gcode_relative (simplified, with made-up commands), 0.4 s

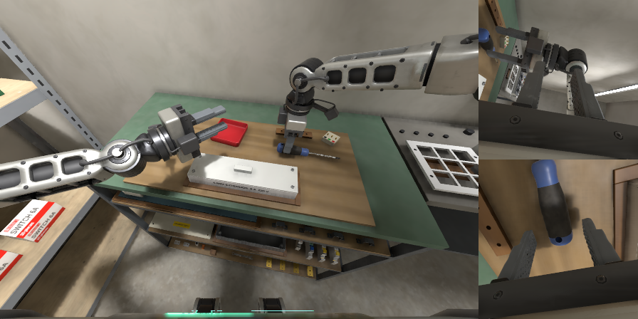R 513 -154 59, 0 0 -100, -98 20 0, 57. L 446 43 200, 58 -81 0, 4 3 100, 33. Base. Head 0 50. Camera 117 0 450, 64 0 -77, 0 -100 0

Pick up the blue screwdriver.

T1 G91 G1 X0.2 Y-0.9 Z-27.4
